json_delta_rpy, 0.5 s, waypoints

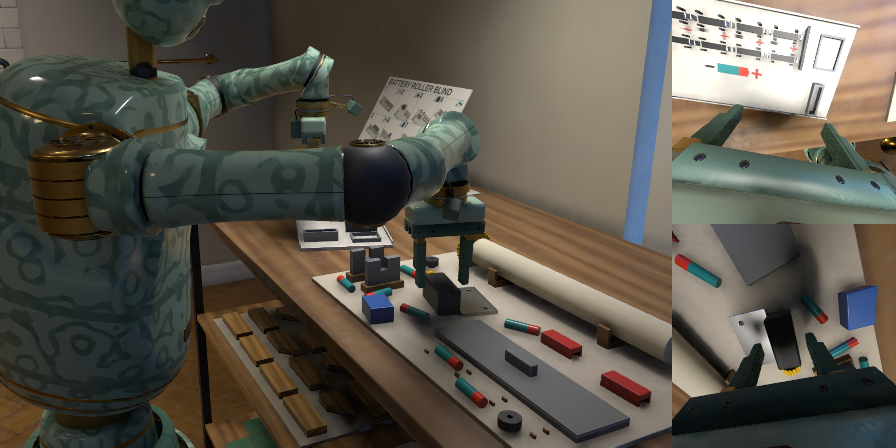R 556 -11 55, 0 0 -100, -99 -16 0, 58. L 361 382 128, 0 0 -100, 0 -100 0, 110. Base. Camera 370 -973 442, 2 95 -30, 100 -3 -1

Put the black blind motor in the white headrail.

{"right": {"position": {"x": -1.1, "y": 0.9, "z": -23.1}, "rotation": {"roll": -0.1, "pitch": -0.3, "yaw": 0.0}}, "left": {"position": {"x": 0.1, "y": 0.0, "z": -0.2}}}
